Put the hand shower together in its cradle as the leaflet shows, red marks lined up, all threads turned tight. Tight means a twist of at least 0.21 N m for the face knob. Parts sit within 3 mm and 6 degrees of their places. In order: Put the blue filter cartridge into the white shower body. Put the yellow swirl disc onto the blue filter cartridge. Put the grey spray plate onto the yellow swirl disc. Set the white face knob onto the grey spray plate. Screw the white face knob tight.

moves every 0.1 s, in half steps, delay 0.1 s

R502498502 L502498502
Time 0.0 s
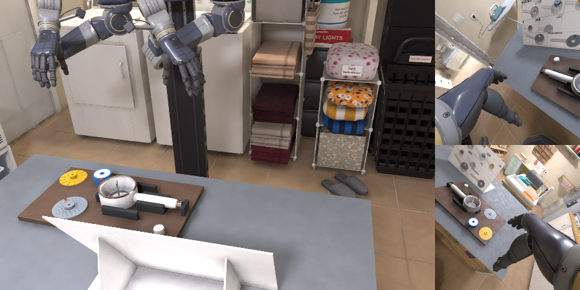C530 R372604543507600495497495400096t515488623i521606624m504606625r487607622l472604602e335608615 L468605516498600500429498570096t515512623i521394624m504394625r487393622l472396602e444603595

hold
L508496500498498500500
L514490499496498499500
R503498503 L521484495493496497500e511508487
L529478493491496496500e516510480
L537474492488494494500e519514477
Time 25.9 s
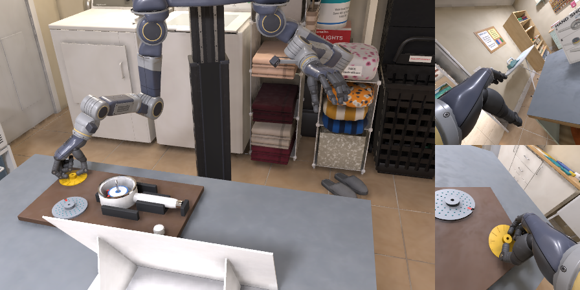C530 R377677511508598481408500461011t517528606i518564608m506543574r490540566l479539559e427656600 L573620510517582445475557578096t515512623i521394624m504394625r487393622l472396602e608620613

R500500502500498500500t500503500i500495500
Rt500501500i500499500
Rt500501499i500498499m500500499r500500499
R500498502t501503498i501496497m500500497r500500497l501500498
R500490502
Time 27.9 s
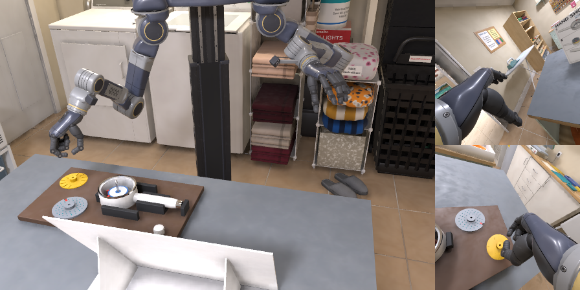C530 R381656507511598482415500448008t517531607i518564608m506543574r490540566l479539560e410650593 L573620510517582445475557578096t515512623i521394624m504394625r487393622l472396602e608620613

R492536502
R496538502
R498532502500502500500
R500516502
hold
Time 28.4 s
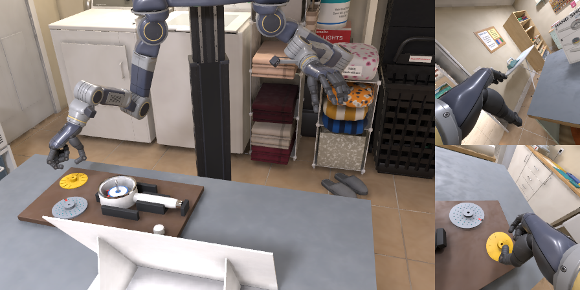C530 R380665507511598483414500448019t517523607i517571608m506543574r490540566l479539560e416653596 L573620510517582445475557578096t515512623i521394624m504394625r487393622l472396602e608620613

hold
R498514502
R498528502
R498532502
R500530500
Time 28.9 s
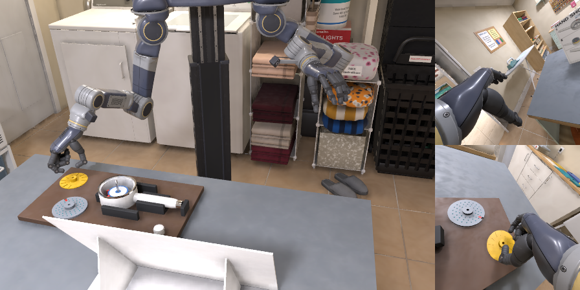C530 R379669507511598482414500448019t517523607i517571608m506543574r490540566l479539560e418653597 L573620510517582445475557578096t515512623i521394624m504394625r487393622l472396602e608620613

R500530502
R498532502
R498526502
R500518502
R500508502
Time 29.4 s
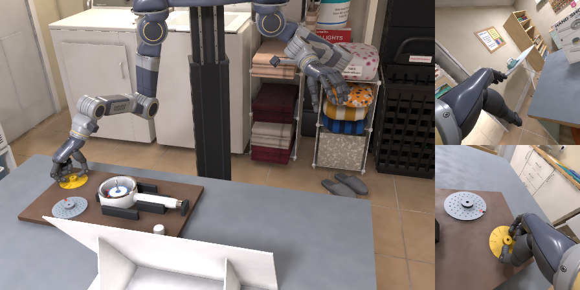C530 R379677507511598482414500448019t517523607i517571608m506543574r490540566l479539560e423655598 L573620510517582445475557578096t515512623i521394624m504394625r487393622l472396602e608620613

hold
hold
R500500502t501504500i501495500
R500502504t501505500
Ri501495500
R498500502i500495500
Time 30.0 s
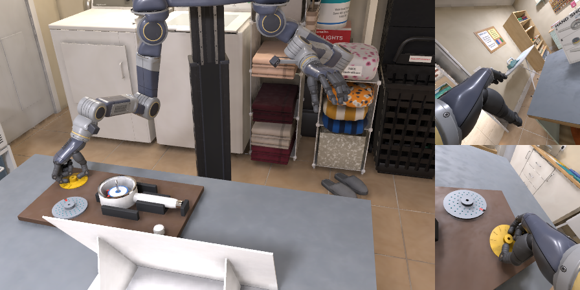C530 R379678507511598482414500448013t517527607i518567608m506543574r490540566l479539560e424655598 L573620510517582445475557578096t515512623i521394624m504394625r487393622l472396602e608620613

Ri500495500
R500498500500498500500t500501500i500495500
Ri500499500
R500500502t500501499i501498499l500500499
Rt500503498i501496497m500500498r500500497l500500498
